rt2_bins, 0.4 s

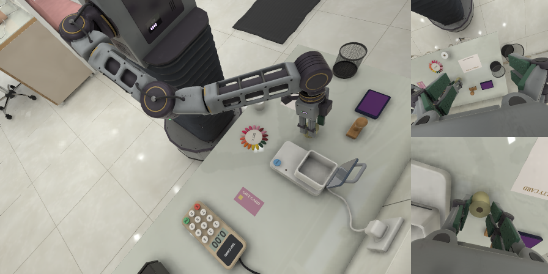R 729 1 56, 20 -1 -98, 0 100 -1, 41. L 556 222 359, 0 0 -100, 0 100 0, 112. Camera 805 -370 718, -47 18 -87, 73 63 -26

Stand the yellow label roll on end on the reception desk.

0 128 128 128 128 128 128 108 128 128 128 128 128 128 0
